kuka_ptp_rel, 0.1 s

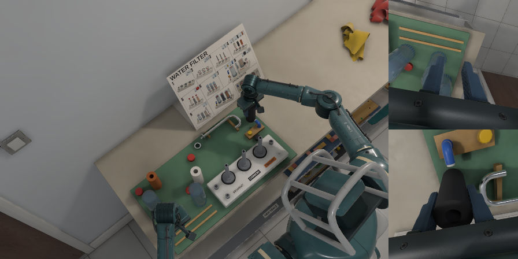R joints 85 24 -89 54 87 -86 31, 612 -202 903, 1 0 -100, 1 100 0, 42. L joints 100 78 -78 117 101 -108 40, 360 361 1062, 0 0 -100, 0 100 0, 28. Torso joints 381. Base. Camera -39 374 2393, 44 -20 -88, -62 -78 -13

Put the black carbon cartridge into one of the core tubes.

R: PTP_REL {A1 1.83, A2 0.87, A3 -0.44, A4 1.81, A5 1.15, A6 -1.24, A7 0.90}
R: GRIP(32.4)
L: PTP_REL {A1 0.39, A2 -0.25, A3 0.24, A4 -0.32, A5 0.33, A6 -0.56, A7 0.05}
SET_torso({t1 -3.8})
